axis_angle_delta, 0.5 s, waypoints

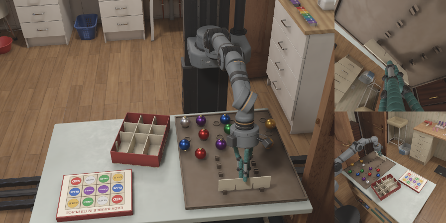R 817 13 85, 29 0 -96, -96 1 -29, 10. Base. Camera 1797 -290 1164, -79 3 -61, 7 100 -4

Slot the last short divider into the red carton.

position: -3.2 -5.4 7.1; rotation: 0.02 0.58 -0.82 2.4; gripper: 0.8
base: 0.0 0.0 0.0
